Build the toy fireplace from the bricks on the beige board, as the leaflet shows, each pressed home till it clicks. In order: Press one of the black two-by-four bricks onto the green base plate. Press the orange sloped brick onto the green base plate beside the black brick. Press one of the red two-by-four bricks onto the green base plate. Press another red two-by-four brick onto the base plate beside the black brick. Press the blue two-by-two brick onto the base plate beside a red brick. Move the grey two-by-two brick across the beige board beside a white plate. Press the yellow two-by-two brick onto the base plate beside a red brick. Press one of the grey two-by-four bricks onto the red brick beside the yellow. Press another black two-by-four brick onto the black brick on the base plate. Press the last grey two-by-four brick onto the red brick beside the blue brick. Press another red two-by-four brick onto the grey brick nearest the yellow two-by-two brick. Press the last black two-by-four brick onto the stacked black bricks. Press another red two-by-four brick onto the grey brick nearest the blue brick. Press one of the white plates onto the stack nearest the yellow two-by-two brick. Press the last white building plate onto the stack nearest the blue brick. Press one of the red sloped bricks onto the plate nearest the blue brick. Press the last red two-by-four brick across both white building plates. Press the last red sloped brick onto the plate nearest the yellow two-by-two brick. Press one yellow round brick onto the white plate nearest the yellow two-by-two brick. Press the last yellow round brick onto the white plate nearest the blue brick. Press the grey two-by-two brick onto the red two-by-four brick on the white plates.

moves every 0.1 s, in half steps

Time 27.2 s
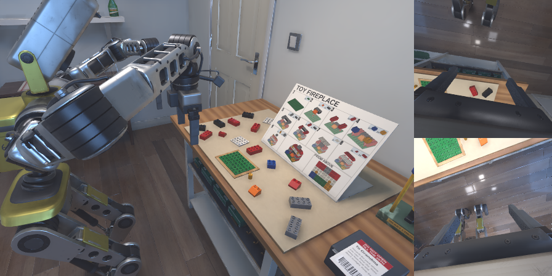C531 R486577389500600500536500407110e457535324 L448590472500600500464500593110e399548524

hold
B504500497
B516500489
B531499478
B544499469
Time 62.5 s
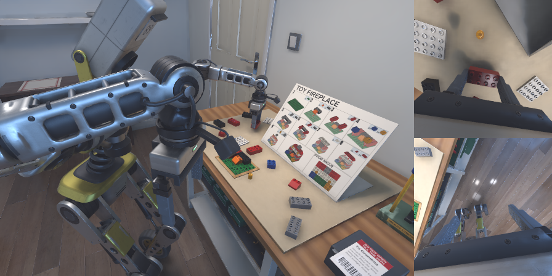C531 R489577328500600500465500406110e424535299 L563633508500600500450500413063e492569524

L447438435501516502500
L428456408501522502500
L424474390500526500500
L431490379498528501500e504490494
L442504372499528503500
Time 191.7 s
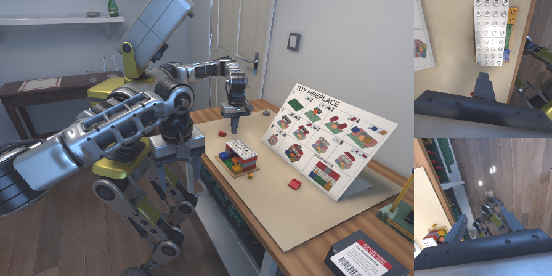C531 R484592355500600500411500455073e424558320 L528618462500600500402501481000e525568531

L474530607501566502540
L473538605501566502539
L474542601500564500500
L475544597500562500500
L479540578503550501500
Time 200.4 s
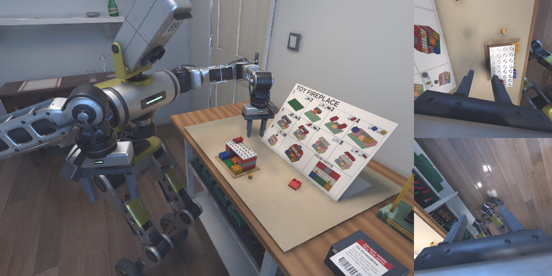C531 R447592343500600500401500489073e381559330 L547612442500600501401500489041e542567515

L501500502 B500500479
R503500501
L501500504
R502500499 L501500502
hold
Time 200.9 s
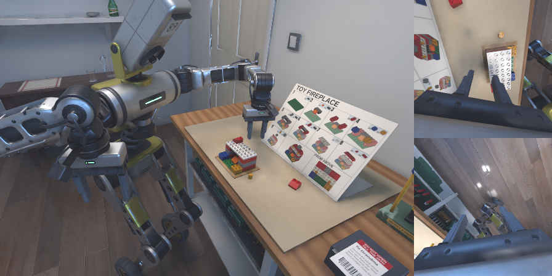C531 R445592343500600500400500492073e376558332 L547612440500600500400500491041e544567511

hold
hold
L490498533500490500507
L480496569500480500500
L476498602500472500500
L476504619500466500500
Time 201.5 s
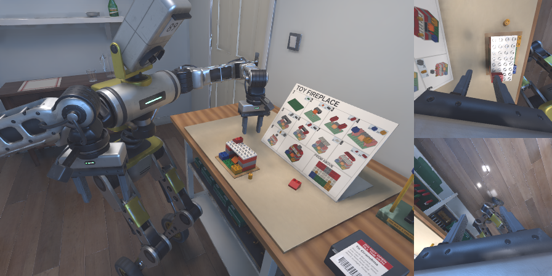C531 R445592342500600500400500492073e376558332 L544612453500600500402500478048e539568524

L481512628500460500500
L490516630500456500500
L504518629501454502500
L519520629503450501500
L538522622502446499500e408506559
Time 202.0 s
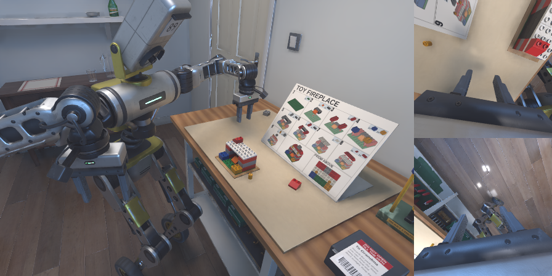C531 R445592342500600500400500492073e376558332 L543616487500600500420500441048e512570552

L555524612502444499500e434506536
L578526599500444500500e471502516
L594528583500444500500e506498500
L609528563502446499500e539498483
L620526545502448499500e563500467
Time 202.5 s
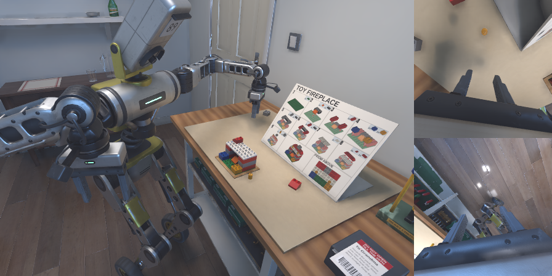C531 R445592342500600500400500492073e376558332 L564623512500600500460500408048e507571555

L627524528502452499500
L630524517502458499500
L626524505501462497500
L621522497501466497500
L606520491501472497500
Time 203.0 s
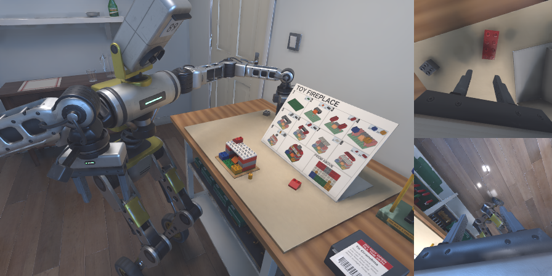C531 R445592342500600500400500492073e376558332 L597629517499600500498500400048e529572538

L587520489501478497500
L554516491501486497500
L521512493
L504506494
hold
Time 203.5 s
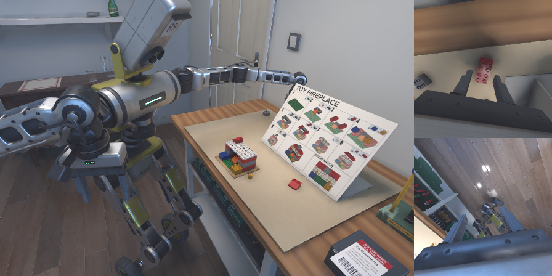C531 R445592342500600500400500492073e376558332 L609633516500600500509500400048e538574526

hold
hold
L501524497
L503544497
L502538499e508506491
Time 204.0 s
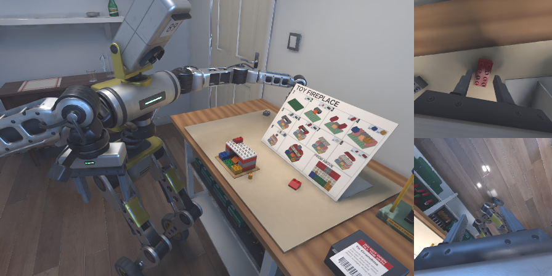C531 R445592342500600500400500492073e376558332 L610638515500600501509501400048e538575525

L500518500
L500504500
hold
hold
L500500500500500500470
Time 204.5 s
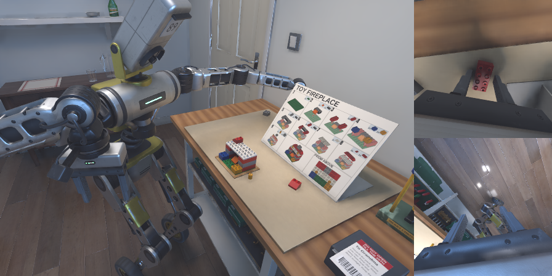C531 R445592342500600500400500492073e376558332 L610640515500600501509501400047e539575524

hold
hold
hold
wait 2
L500482500
L496466499498502501500
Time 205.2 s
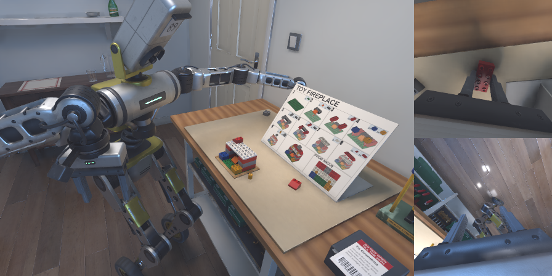C531 R445592342500600500400500492073e376558332 L610639515500600501509501400031e539575525

L464466505498508501500
L430476510500514500500
L401476513500518500500
L385474508498524501500
L375470503499528503500
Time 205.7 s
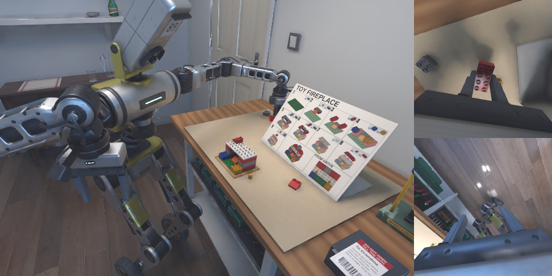C531 R445592342500600500400500492073e376558332 L587630518501600500492500400031e523572544

L370468494499530503500
L368466482501534502500
L368466469501538502500e421500542
L377464452499540503500e440506528
L386464434499542503500e464506514
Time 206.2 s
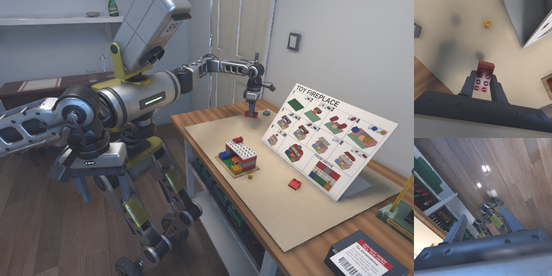C531 R445592343500600500400500492073e377558332 L553621509501600500460500409031e501571557

L401466414501544502500e500502500
L417466399501544502500e541502483
L437470384499542504500
L455474374499540503500
L471478366499538503500
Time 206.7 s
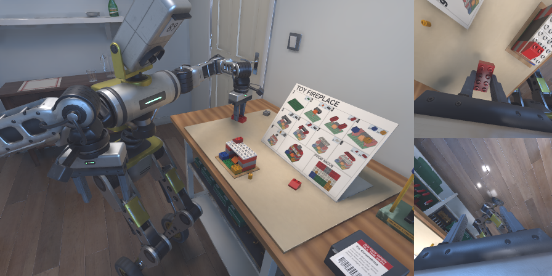C531 R445592342500600500400500492073e376558332 L536613480501600500428501431031e514570551

L487482361499536503500
L499490360499532503500
L507498361500530500500e595486370
L512510381497524499500e565490384
L511522410497518499500e540502416
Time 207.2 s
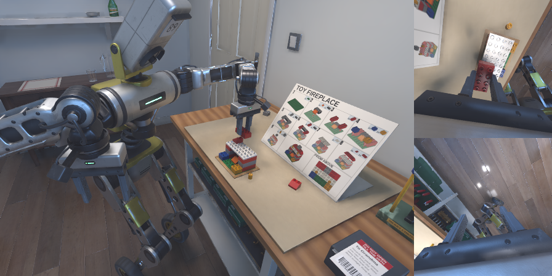C531 R445592342500600500400500492073e377558332 L537612446500600501412500452031e541567519

L507524449498510501500
L503518478
hold
hold
L502500499
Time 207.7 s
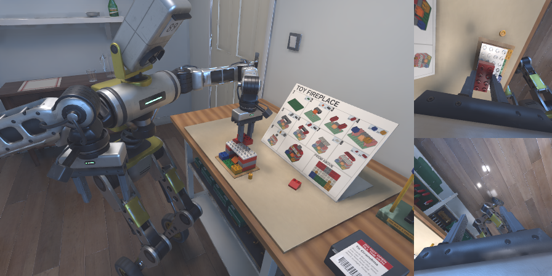C531 R445592342500600500400500492073e376558332 L537615442500600500411500454031e544569513

L503502497500502500500
L504506492
L503518495
L501528497
L497528503
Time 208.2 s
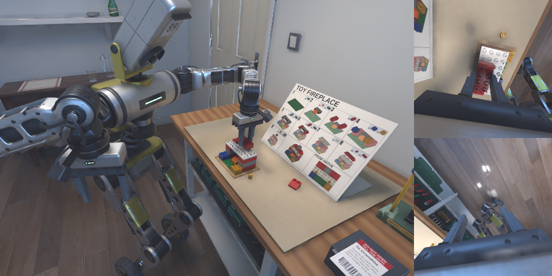C531 R445592342500600500400500492073e376558332 L538620441500600500411500455031e544570512

L494522506
L502514506
L509506503
L502504499
L492506494
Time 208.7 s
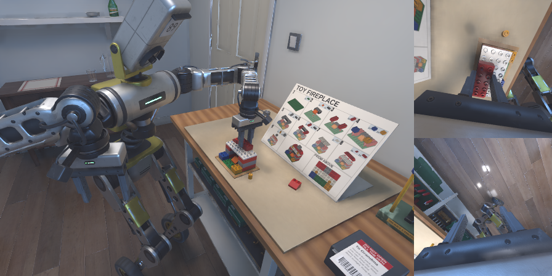C531 R445592342500600500400500492073e376558332 L538622441500600500411500455031e544571513

L494514496
L499522498
L500522500
L500522500
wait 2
L499510498
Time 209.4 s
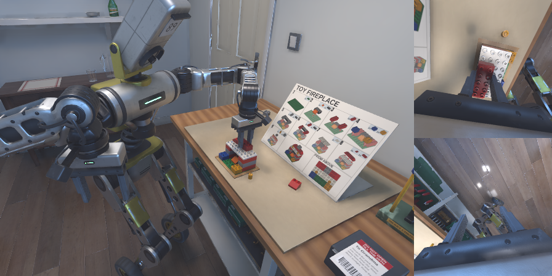C531 R444592343500600500400500492073e376558332 L538622441500600500411500455031e544572513

L499504496
L504502499
L507504502
L500504500
L491504497
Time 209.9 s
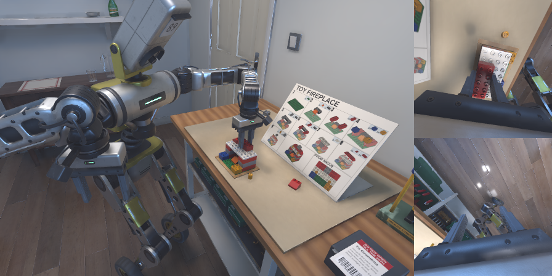C531 R445592342500600500400500492073e376558332 L538622441500600500411500455031e544572513

L498504501
L506504504
L499504504
L491504499
L497504503
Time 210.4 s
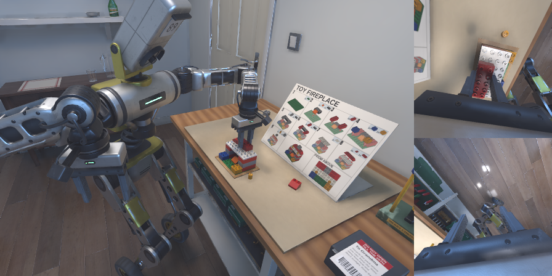C531 R445592342500600500400500492073e376558332 L538622441501600500411500455031e544572513

L504504507
L499504504
L491504499
L497504497
L507506496
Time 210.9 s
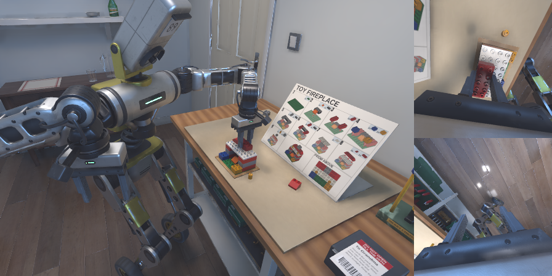C531 R445592343500600500400500492073e377558332 L538622441500600500411500455031e544572513

L506514498
L500520500
L498522501
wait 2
L498512501
L498504501
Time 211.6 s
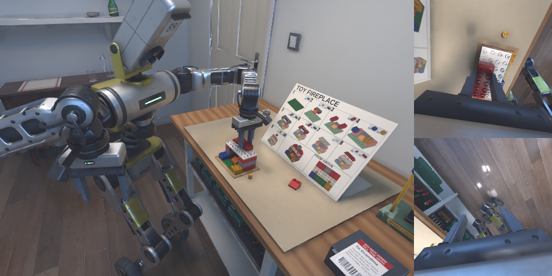C531 R445592343500600500400500492073e376558332 L538622441500600500411500455031e544572513

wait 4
L498506501
hold
L500508500
L498508501
hold
L496506501
L499506503
hold
L501508504
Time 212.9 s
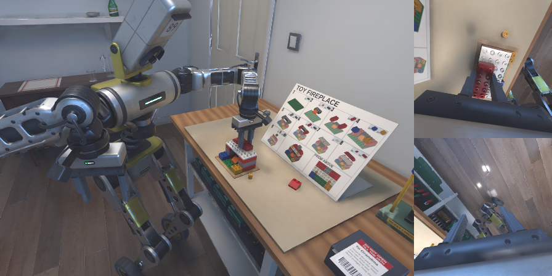C531 R445592342500600500400500492073e376558332 L538622441500600500411500455031e544572513

L503508503
L503506501
L504506501
L504508499
L501508497
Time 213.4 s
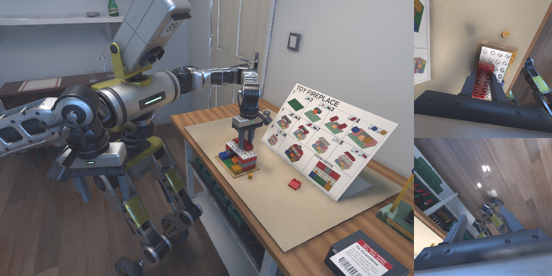C531 R444592343500600500400500492073e376558332 L538622441500600499411500455031e544572513

hold
L499506498
L499506496
L497506497
L495506497500502500500
hold
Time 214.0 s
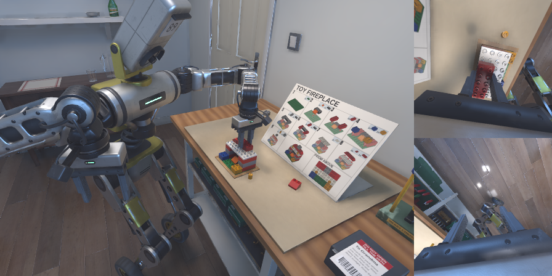C531 R445592342500600500400500492073e377558332 L538622441501600500411501455031e544572513

L496506501
hold
L497506503
L497506505
L501506508
hold
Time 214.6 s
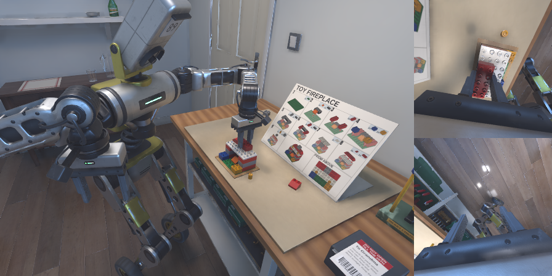C531 R445592342500600500400500492073e376558332 L538622441501600499410500456031e544572513

L504508505
L505508503
L506506500
L502504499
L500506500
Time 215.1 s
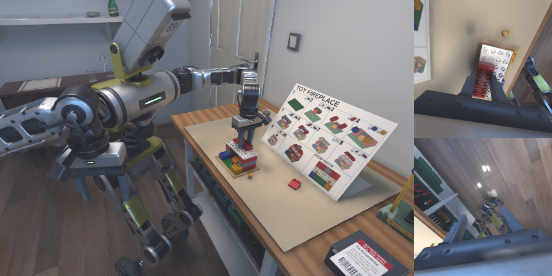C531 R445592343500600500400500492073e376558332 L538622442500600500410500456031e544572514

hold
L502506499
L502508499
L500510500501500502500
hold
L500512500
L501514502503500501500
hold
L499518503503502503500
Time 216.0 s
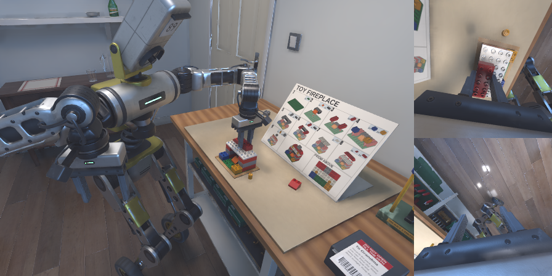C531 R444592342500600500400500492073e376558332 L538622442500600500410500456031e544572514

hold
L499520503
hold
L499520503501500504500
L499512503
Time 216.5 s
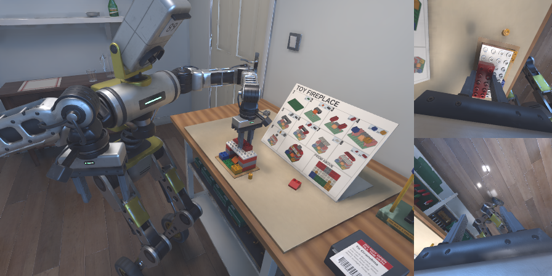C531 R444592342500600500400500492073e376558332 L538623442499600500410499456031e544573513

L499510503
L499508503
hold
L499506503
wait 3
L501508502
hold
L498508501
hold
L496506501
L497506503
hold
L497508505
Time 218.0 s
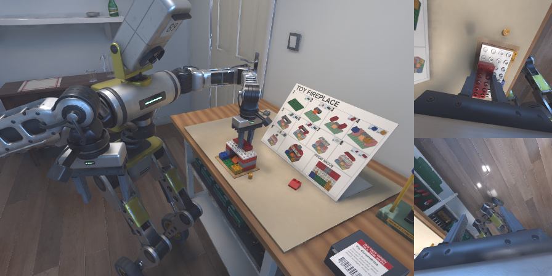C531 R445592342500600500400500492073e376558332 L538623442499600500410499456031e544573514

hold
L499506504
L502508506
hold
L501508502
hold
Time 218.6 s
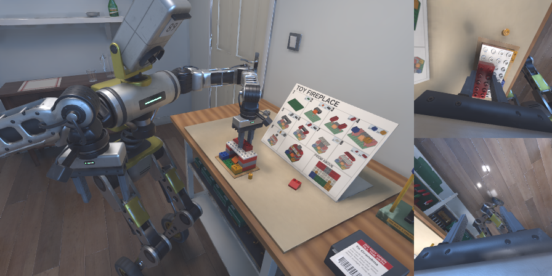C531 R444592342500600500400500492073e376558332 L538623442498600500410498456031e544573514

L503506501
L502506499
L499508498
L499506496
L499506496
L497506497
L496506495
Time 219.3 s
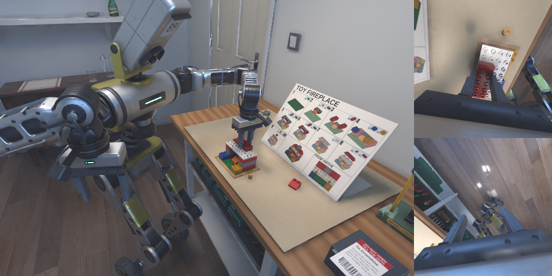C531 R445592343500600500400500492073e377558332 L538623442498600501410499456031e544573513

L494506496
L493506498
hold
L494506500
L492506501
L490506503
L493506504
L494506506501502502500
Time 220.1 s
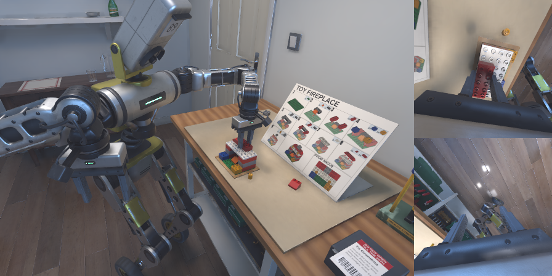C531 R445592342500600500400500492073e376558332 L538623442499600501411499455031e544573513

hold
L496508508
L499508509
hold
L502508508
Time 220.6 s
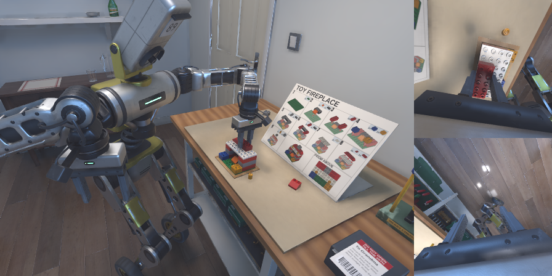C531 R444592342500600500400500492073e376558332 L538623442499600500411499455031e543573514

L504508507
L504508507
L504508507
L506508504
L505508503
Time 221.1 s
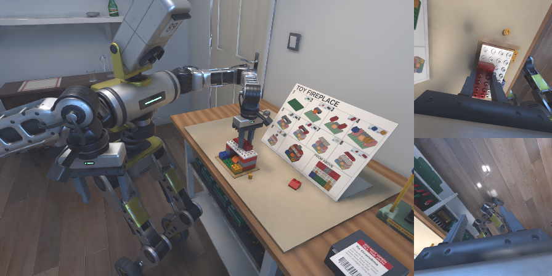C531 R444592342500600500400500492073e376558332 L538623442497600500410498455031e543573514

L504508499
L506508498
L504506494
L504506492
L501506491
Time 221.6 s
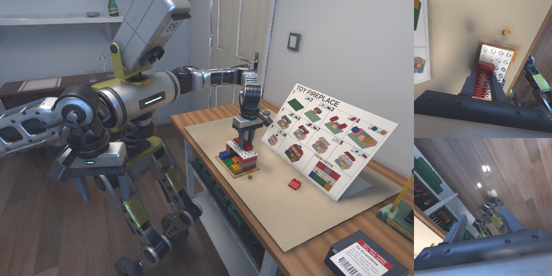C531 R445592343500600500400500492073e377558332 L538623442498600501410499456031e544573513

L501506491
L499506492
L499506490
L497506490
L496506493
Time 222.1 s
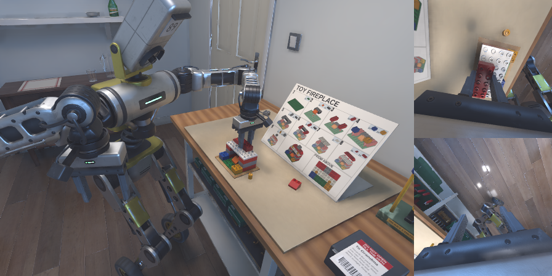C531 R445592343500600500400500492073e377558332 L538623441499600503411500455031e544573512

L494506496
L495504497
L496504499499500503500
L496504495499498503500
L499506496
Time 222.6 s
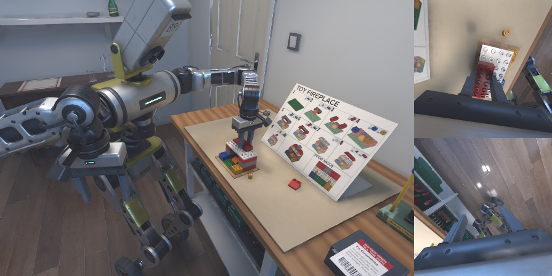C531 R445592343500600500400500492073e376558332 L538623442499600501411500455031e544573513

hold
L499508498499500503500
L500508500499502503500
L500506500499504503500
L500506500501506502500
L500506500501504502500
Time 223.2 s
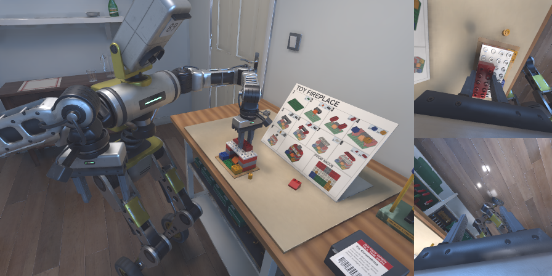C531 R445592342500600500400500492073e376558332 L538623442499600501410499456031e544573513

L497506499501498502500
L498508501501494502500
L498506501501494502500
hold
L499506503501502502500
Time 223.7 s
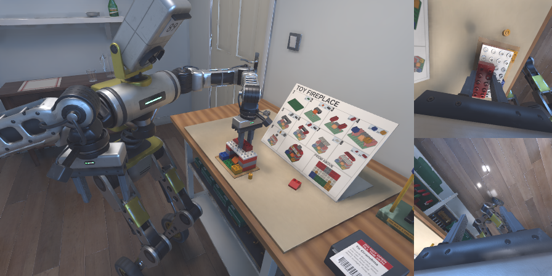C531 R445592342500600500400500492073e376558332 L538623442499600501411499455031e544573513

L499508503501506502500
L498506501
L497506503
L495506504
L494508506
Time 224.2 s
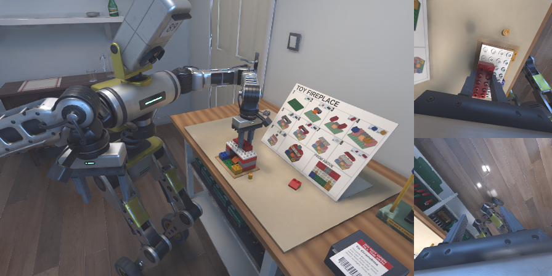C531 R445592342500600500400500492073e376558332 L538623442499600501410499456031e544573513

L494506508
hold
L492508509
L493508511
L494508513
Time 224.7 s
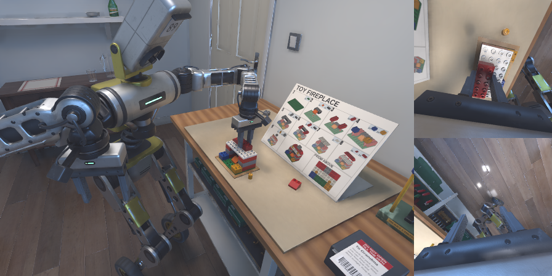C531 R445592342500600500400500492073e376558332 L538623442499600499410499456031e543573514

L494508515
hold
L497510509505500503500
L498510507505496503500
L499510503505494503500
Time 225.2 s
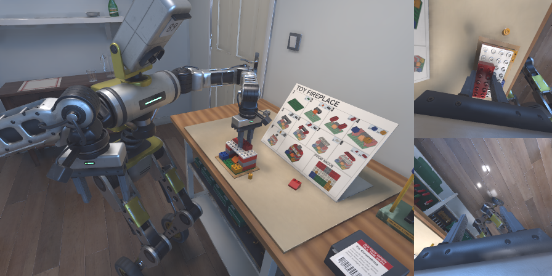C531 R445592342500600500400500492073e376558332 L538623442499600499411499455031e543573515

L498508501
L498508501
L497506505503502501500
L499506504501506502500
L499506504501508502500
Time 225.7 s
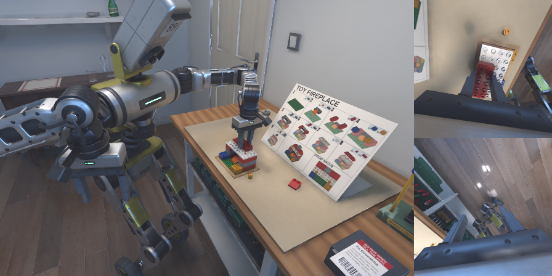C531 R445592342500600500400500492073e376558332 L538623442498600500410499456031e544573514

L501508502
hold
L501510502503502501500
L501512502501498502500
L499512503501496502500
L498514501
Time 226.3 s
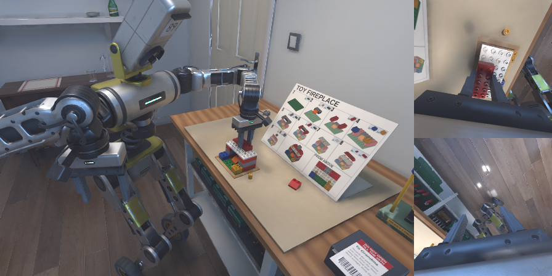C531 R445592342500600500400500492073e376558332 L538623442498600500411498455031e544573514

L498516501
L498518501
L499518503501500502500
L499520503
L499520503503502503500
L499518503
L499514503
L499510503
L499508503
L499510503501500502500
L499510503500500500500
L501512502
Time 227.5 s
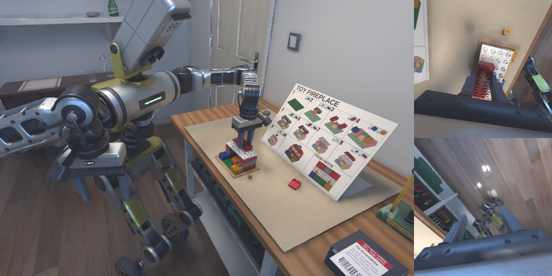C531 R444592342500600500400500492073e376558332 L538623442498600500410499455031e544573514

L501514502
L501516502
L502502499
hold
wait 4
L502502499499500498500
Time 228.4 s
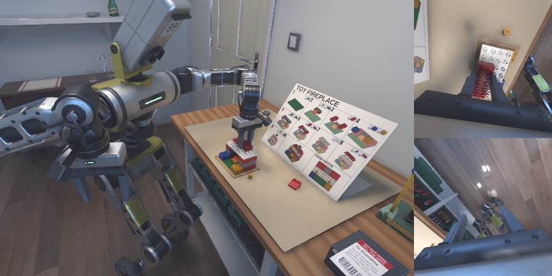C531 R445592342500600500400500492073e377558332 L538623442498600500410499456031e544574514

L502502499499500496510
hold
hold
hold
hold
hold
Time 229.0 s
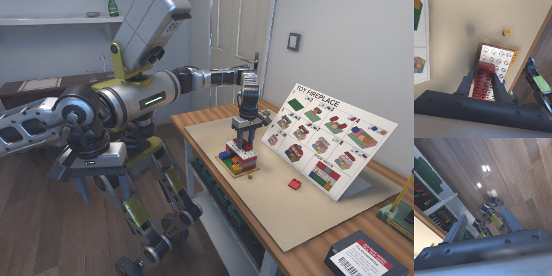C531 R445592342500600500400500492073e376558332 L538623442500600499410500456041e544574514

L500480500
L503460497502502499500
L521448481500520500500
L544450460500540500500
L570476437500564500500
